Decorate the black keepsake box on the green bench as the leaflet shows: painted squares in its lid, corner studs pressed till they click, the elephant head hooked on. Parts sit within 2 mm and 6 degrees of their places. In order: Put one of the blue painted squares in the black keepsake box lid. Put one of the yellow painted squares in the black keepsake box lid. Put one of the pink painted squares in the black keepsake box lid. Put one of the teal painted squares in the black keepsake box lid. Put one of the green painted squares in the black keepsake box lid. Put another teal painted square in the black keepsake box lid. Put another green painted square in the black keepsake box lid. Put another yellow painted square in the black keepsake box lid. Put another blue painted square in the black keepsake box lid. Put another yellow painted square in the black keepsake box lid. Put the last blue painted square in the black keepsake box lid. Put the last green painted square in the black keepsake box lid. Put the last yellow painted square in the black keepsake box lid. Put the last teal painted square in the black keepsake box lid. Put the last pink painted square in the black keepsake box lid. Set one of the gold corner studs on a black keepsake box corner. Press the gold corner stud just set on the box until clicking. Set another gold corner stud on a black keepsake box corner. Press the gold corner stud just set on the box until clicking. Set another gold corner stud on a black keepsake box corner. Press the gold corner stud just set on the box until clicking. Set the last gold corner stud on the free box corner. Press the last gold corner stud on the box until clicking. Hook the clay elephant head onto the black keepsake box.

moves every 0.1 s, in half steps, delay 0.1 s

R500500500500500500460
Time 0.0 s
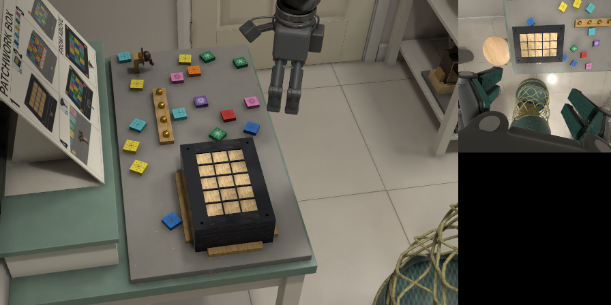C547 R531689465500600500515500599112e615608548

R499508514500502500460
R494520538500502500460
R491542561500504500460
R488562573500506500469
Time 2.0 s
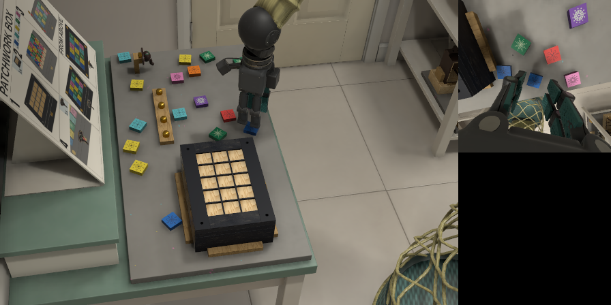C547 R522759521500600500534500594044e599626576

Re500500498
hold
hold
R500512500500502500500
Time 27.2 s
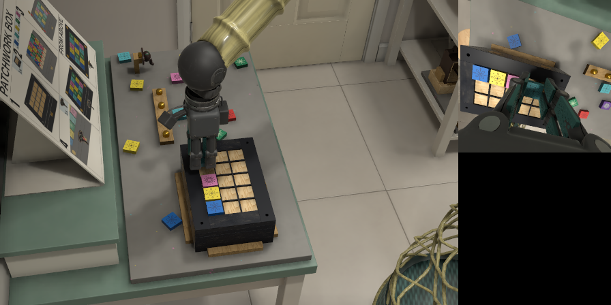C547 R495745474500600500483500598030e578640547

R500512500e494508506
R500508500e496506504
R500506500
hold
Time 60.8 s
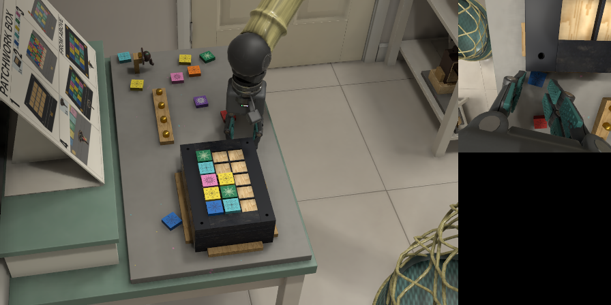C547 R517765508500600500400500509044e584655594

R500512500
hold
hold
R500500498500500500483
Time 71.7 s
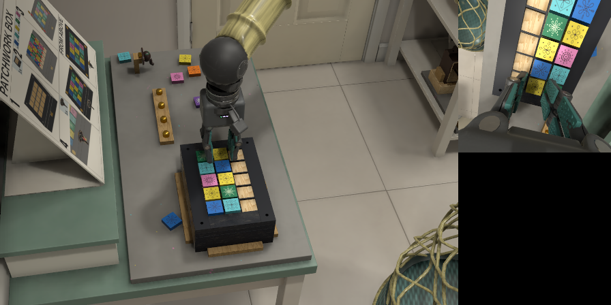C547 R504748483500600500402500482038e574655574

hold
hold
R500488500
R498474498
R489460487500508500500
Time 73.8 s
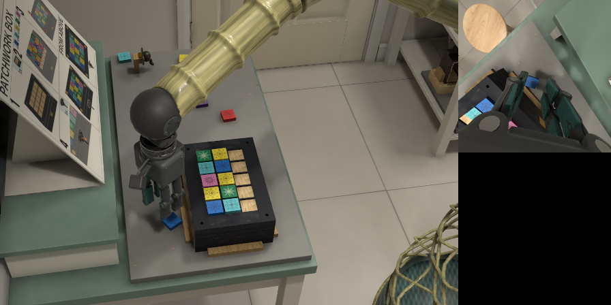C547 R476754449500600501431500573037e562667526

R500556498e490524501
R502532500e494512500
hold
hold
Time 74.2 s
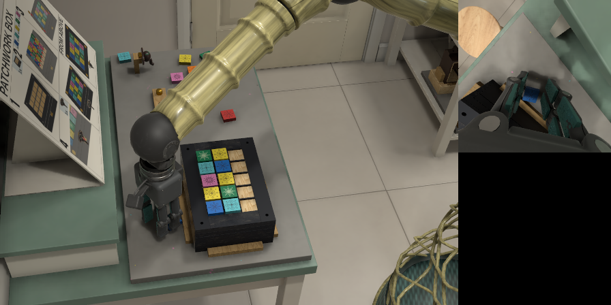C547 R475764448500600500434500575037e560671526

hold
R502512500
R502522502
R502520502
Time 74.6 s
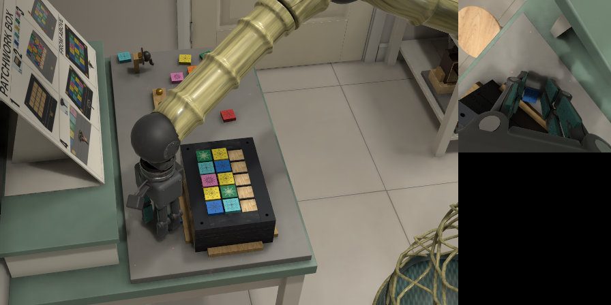C547 R475764448500600500434500575037e560671526

R502512500
hold
hold
R500498500500500500490
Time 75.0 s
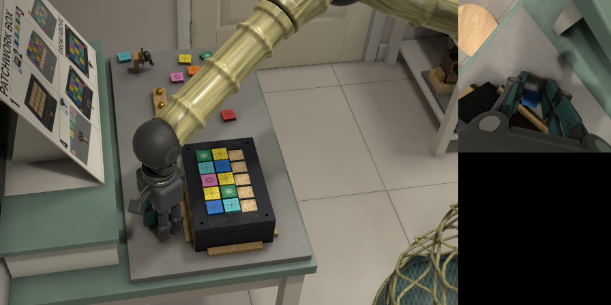C547 R476768449500600500434500575037e560672526

hold
R500500500
hold
hold
R500500500500500500497
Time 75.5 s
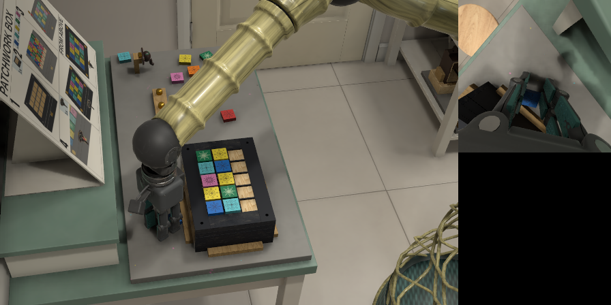C547 R476768449500600500434500575030e560672526

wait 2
R500488500
R500472500
R500444500
R502422500e514468503
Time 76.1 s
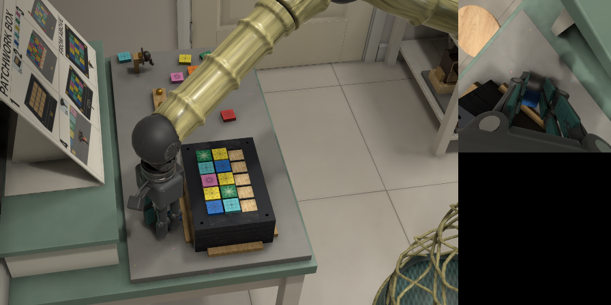C547 R476764449500600500434500575030e560670526

R512408499502508500500e520456507
R526414501502520500500
R552438503500530500500
R578468504500534498500
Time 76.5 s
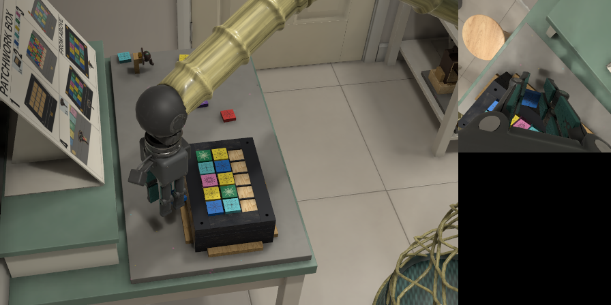C547 R479746449499600500441499581030e565660527

R592486505500536498500e544428526
R594492503500536498500e543434522
R594494503500536498500e545436518
R590498503500536498500e545440510
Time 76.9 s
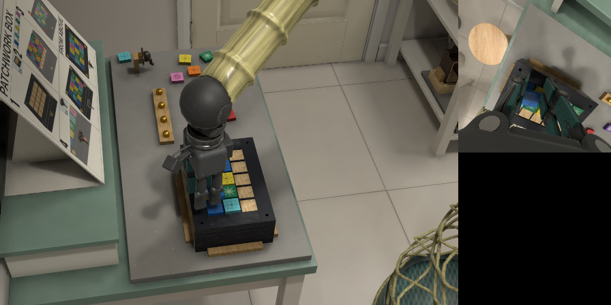C547 R499743449499600500465499594030e574645532

R572510502500528498500e534458504
R548522501500518498500
R524526501
R508522502
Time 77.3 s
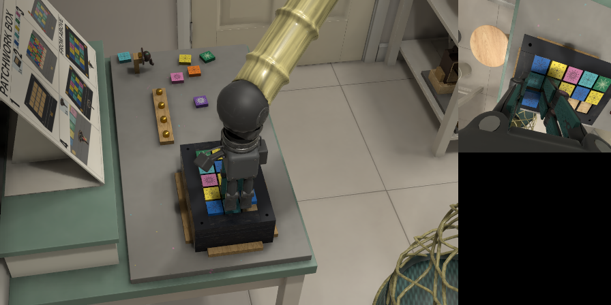C547 R512745450499600500482500598030e582635533

R500514500
R498508500
R500504500
hold
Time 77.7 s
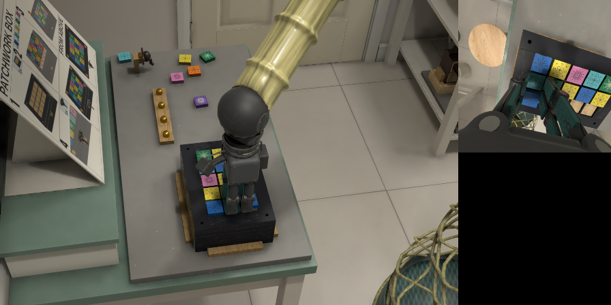C547 R513748450500600500482500598030e581636533

hold
hold
R500500500500500500510
R500500500500500500507
hold
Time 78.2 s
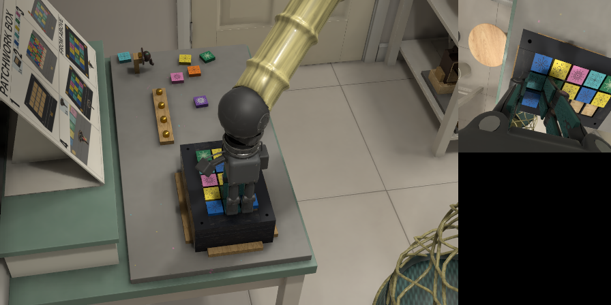C547 R513748450500600500482500598030e581636532

hold
hold
hold
R500488498
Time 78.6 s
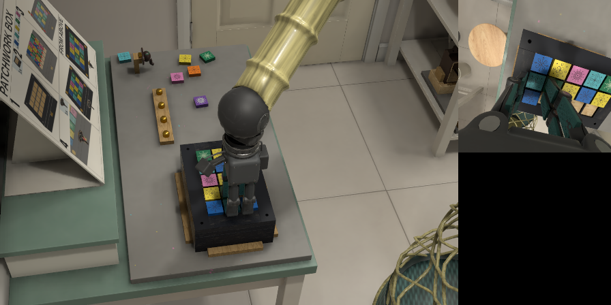C547 R513748450500600500482500598037e581636532

R500474502500500500507
R497460524500498500500
R495456548500496500500e515484549
R490476579500494500500e510490570
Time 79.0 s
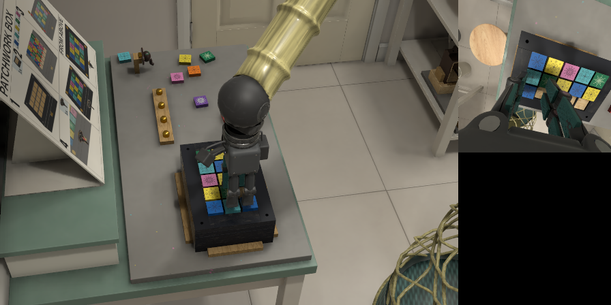C547 R512742453500600500481499598037e583634534

R486502599500490500500e506500580
R486516605500488500500e505506582
R486516605500490500500e506508580
R486516607500490500500e506508580
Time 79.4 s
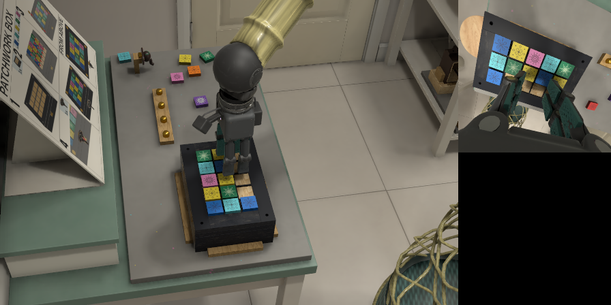C547 R510742474499600500474500597044e585633551

R486516607500490500500e508512580
R486516607502490500500e510514576
R486518607502488500500
R486516607502488500500
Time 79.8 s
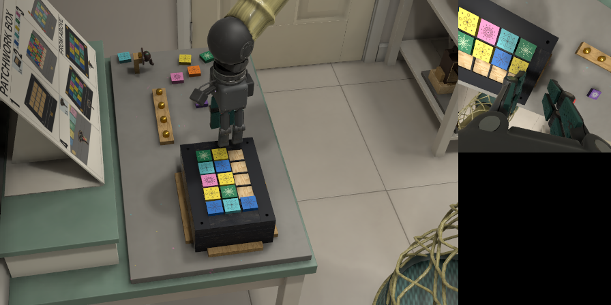C547 R506746500499600500465500594044e587636572

R486516607500490498500e514520573
R486516607500490500500e514524573
R486518607502490500500e516524569
R486516607502490500500e518524565
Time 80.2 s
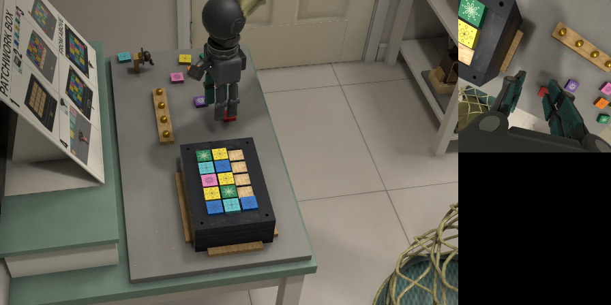C547 R503750523500600500458500591044e591641588

R486516605500490500500e520526565
R486516607500488500500e520526563
R486516605502488500500e519528559
R486516605502490500500e519528557
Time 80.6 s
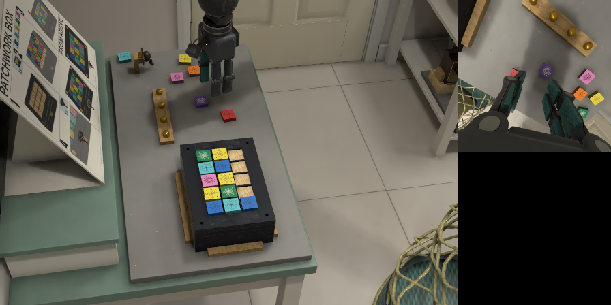C547 R500753544500600499451500587044e594646599

R486518605502490500500e519530555
R484516607500490502500
R486516605500490500500
R488516599502490500500e516530541
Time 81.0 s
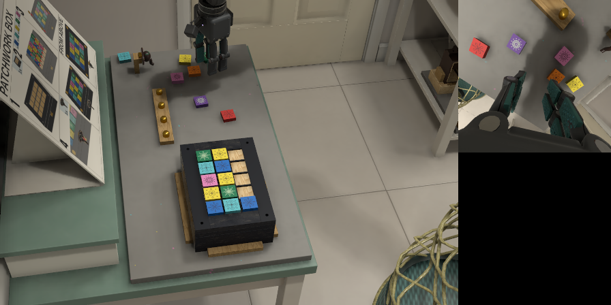C547 R497757567499600499445500583044e598652611

R489520589502490500500e514532537
R492524567e508528528
R494528540500496500500
R497520516
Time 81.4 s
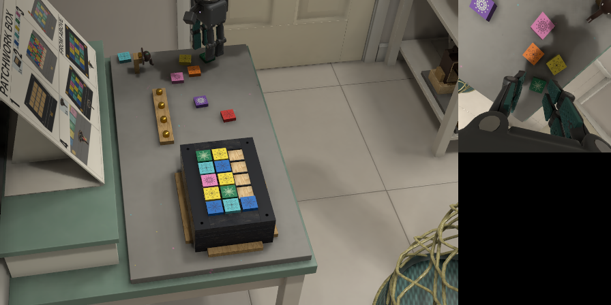C547 R495762584500600499440500580044e601659619

hold
R500498498502500502500
hold
hold
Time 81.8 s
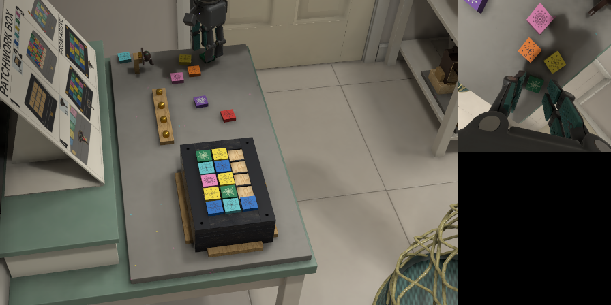C547 R495764585500600500439500579044e601661620

hold
hold
R500498498
R500496496
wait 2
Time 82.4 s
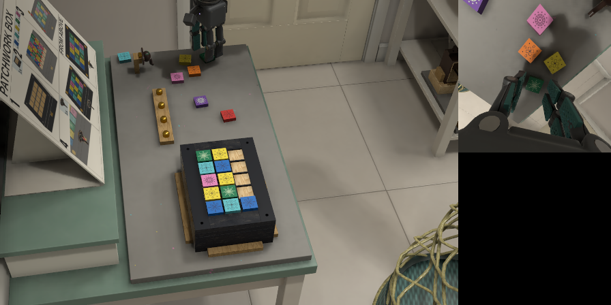C547 R495763585499600500439500579044e601660620

R502500500
hold
R500506500500504500500
R500516500500512500500
R500522500500512500500
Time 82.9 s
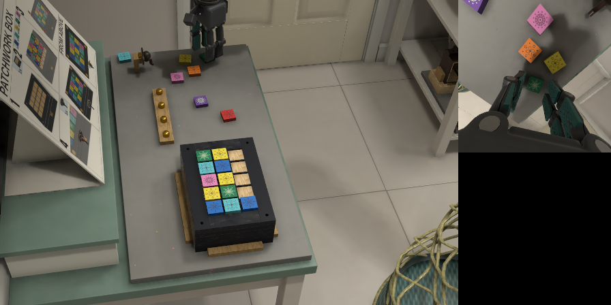C547 R495764585499600500440500580044e601660620

R502518500500508500500
R502508500
R500502498500500500500
hold
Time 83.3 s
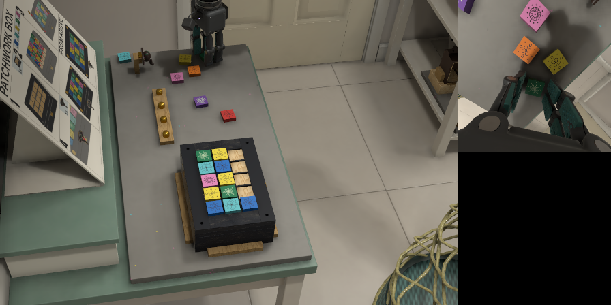C547 R495767585499600500445500584044e600661619

R500500498500500500483
hold
hold
hold
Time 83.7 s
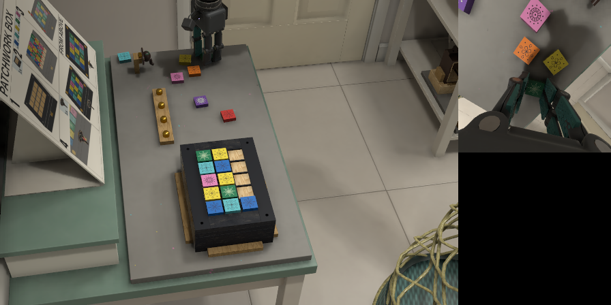C547 R495768585499600500445500584030e600661619

hold
R500498500500500500496
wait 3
R500488498
R502474494
R505456474500504500500
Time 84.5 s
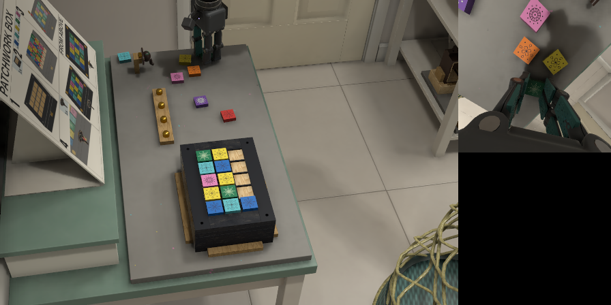C547 R495767585500600500445500584030e600661619

R509444449500508500500e507466482
R515452419502508500500e498464470
R518468399502510500500e490464459
R520480391500512498500e483466451
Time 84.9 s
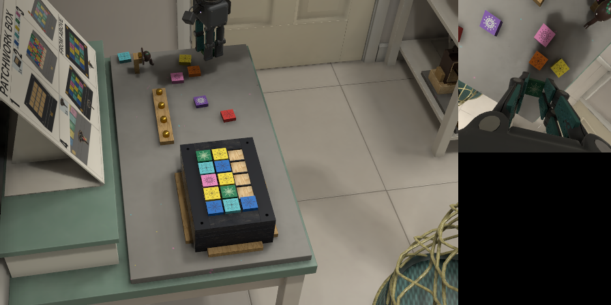C547 R496757575499600500449499586030e601654615

R520482389498510498500e483466449
R520484391498510500500e483468447
R520484389500512500500e481470445
R520484389500512500500
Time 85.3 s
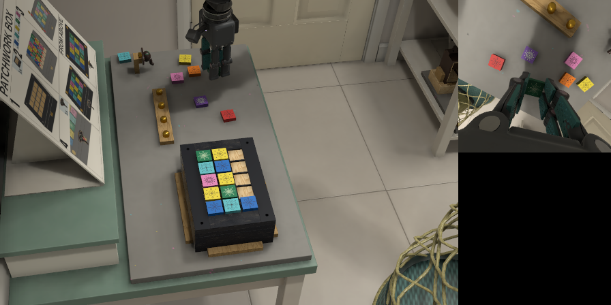C547 R501753551499600500456499590030e597646604

R520484389498510500500
R520484389498510500500e482474437
R520484391498510500500e482478435
R518484391500510498500e482478433
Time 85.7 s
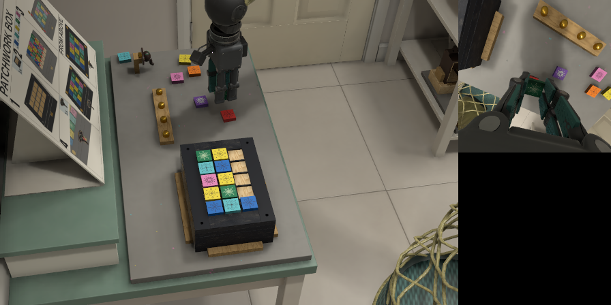C547 R506749525499600501465499594030e593638587

R520484389500512500500e484478429
R520484389498512500500
R520484391498510500500
R520484391498510500500e488482423
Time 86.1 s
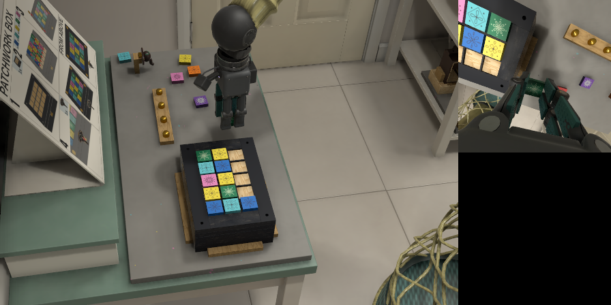C547 R509747504500600501472499596030e590635575

R520486389500510500500e488486425
R518488393500510500500e490488424
R516492401498510500500e492492428
R516504421e491500442
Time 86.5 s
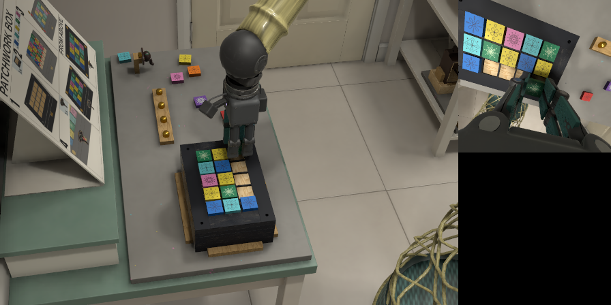C547 R513744480500600501479499598030e588631557

R511514445e488506461
R504520472
R502518492
R502514500500500500500
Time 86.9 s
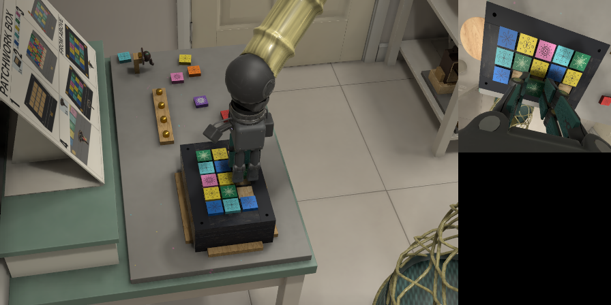C547 R515746468500600500482500598030e585632548

R500508500
R500504500
R500502500
hold
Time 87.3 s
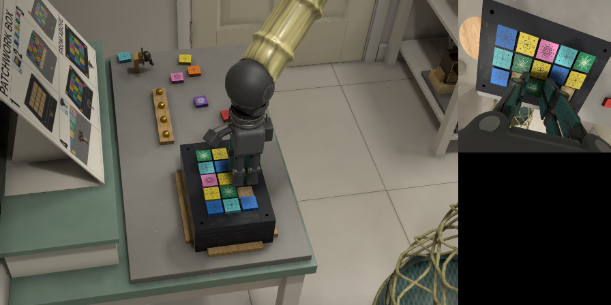C547 R516748468500600500482500598030e585632547

hold
R500500500500500500510
R500500500500500500507
hold
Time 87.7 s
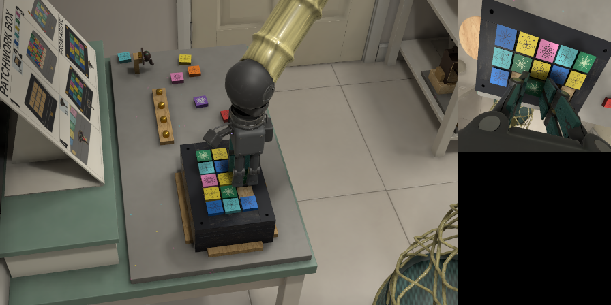C547 R516748468500600500482500598039e585632547

hold
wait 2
R500488500
R498476504500500500507
R490474531500502500500
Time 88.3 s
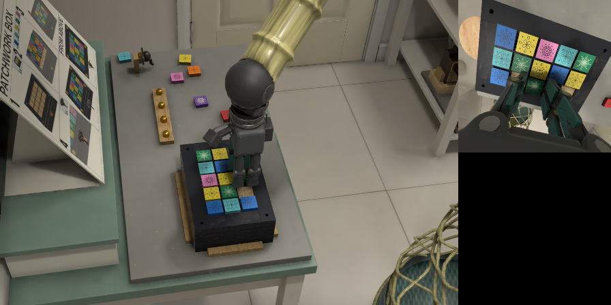C547 R515748468500600500482500598037e585632547

R479482561500504500500e507500548
R469494586500506500500e503508562
R465506596500506500500
R465512598500504500500
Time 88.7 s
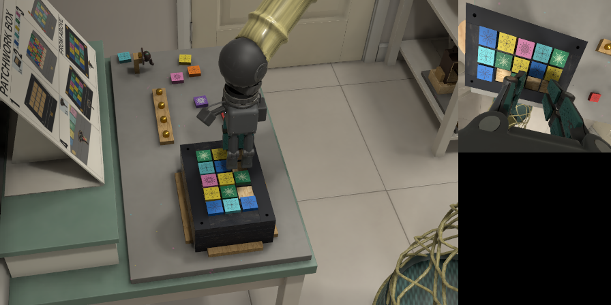C547 R510744482500600500485500599044e587632559

R465512598500504500500
R464512600500506500500e501518558
R463512598502506500500e501520558
R465510596502506500500e503520554
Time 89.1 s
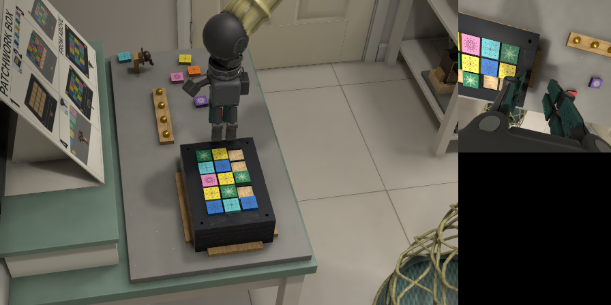C547 R503747503500600499489501599044e587636572

R465510596
R465512598500506500500
R463512598
R465512598500506502500e503526548
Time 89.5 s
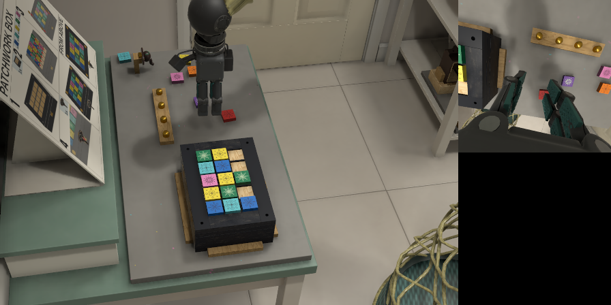C547 R496749522500600499492501600044e588639580

R465510596502506502500e503528546
R465512598502506500500
R463512598
R463512596500504500500
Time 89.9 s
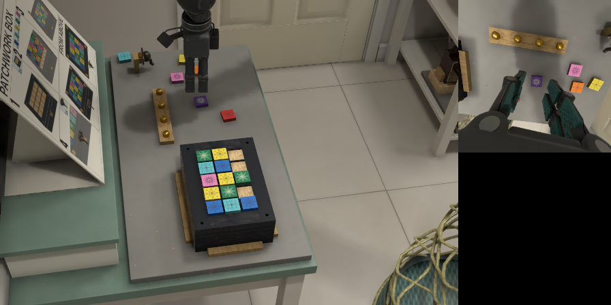C547 R488751543500600500496500600044e588645590

R465512598500506502500e498530536
R465512598502506502500e498534536
R465514596502506500500
R469524586502506500500
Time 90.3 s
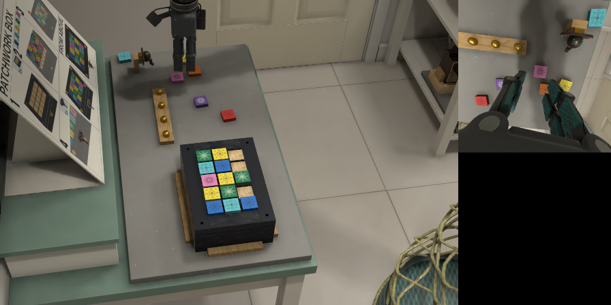C547 R481754564500600499500501600044e588652598

R472532576
R481538551500502502500
R489538527
R496524508
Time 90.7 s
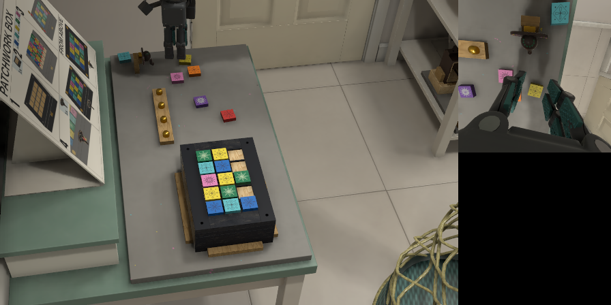C547 R475762581500600499503501600044e585661602

hold
hold
hold
R500512498500498500500e498510506
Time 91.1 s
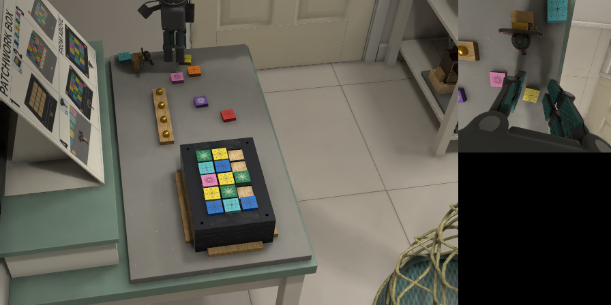C547 R474763582499600499503501600044e585662602

R500522498500494500500
R500522498
R500512498
hold
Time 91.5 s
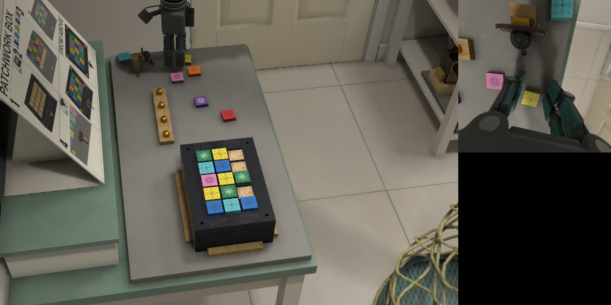C547 R474767582500600499500501600044e584664603

hold
R500498500500500500483
hold
hold
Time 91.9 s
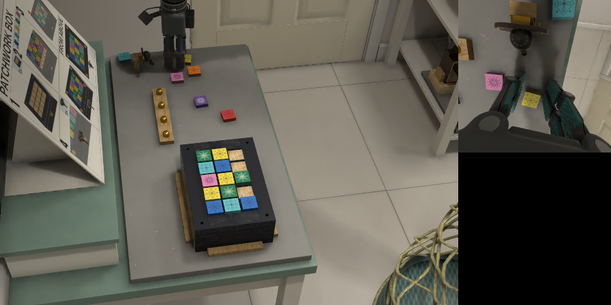C547 R474767582499600499500501600042e584664603

hold
hold
R502500498502500500497
hold
R500500498500500500500
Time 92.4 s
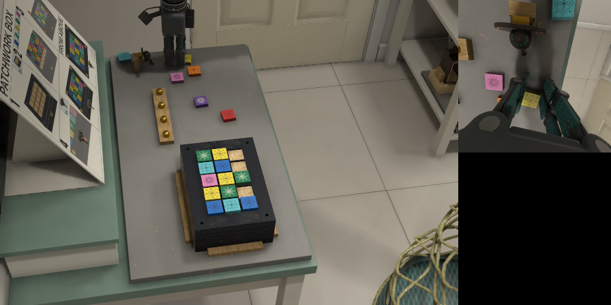C547 R474767582500600500500500600030e584664603

hold
R500498500
R500488500
R502474496
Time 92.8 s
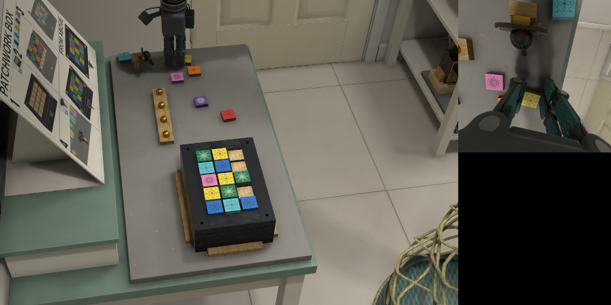C547 R474767582500600500500500600030e584664603

R509454475500498500500
R515444449
R524450421500496500500e511458477
R529466402500496500500e507464474
